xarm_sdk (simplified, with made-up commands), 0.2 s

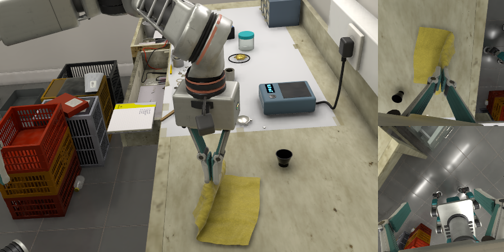R 491 58 195, 0 0 -100, 0 -100 0, 144. L 662 418 78, 0 1 -100, -93 -37 -1, 1. Camera 1000 -33 559, -54 64 -55, 80 60 -8
right.set_servo_cartesian([491.4, 58.2, 194.6, -180.0, 0.1, 0.0])
right.set_gripper_position(849)
left.set_servo_cartesian([662.4, 418.4, 77.9, -179.6, 0.2, -68.5])
left.set_gripper_position(8)

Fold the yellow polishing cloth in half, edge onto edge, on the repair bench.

right.set_servo_cartesian([491.4, 58.4, 194.6, -180.0, 0.0, 0.0])
left.set_servo_cartesian([659.1, 417.6, 77.6, -180.0, 0.1, -68.5])
left.set_gripper_position(3)
